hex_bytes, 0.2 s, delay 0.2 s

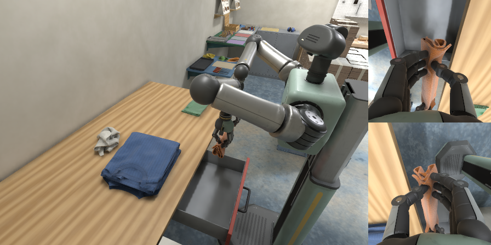R 299 686 1041, 2 100 -1, 92 -2 -40, 9, tips 0 -12 143, 23 10 146, 0 15 147, -23 11 146. L 219 687 856, 2 100 -2, -91 3 41, 8, tips 0 12 143, 23 -11 146, 0 -14 147, -23 -11 146. Base. Camera 1635, 2 55 83, 100 -3 0

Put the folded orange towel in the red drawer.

804803800800800800FED8008008008008008008008008008008008007FC7FD7FF800800800FFF8008008008008008008008008008008008007B1AB8804
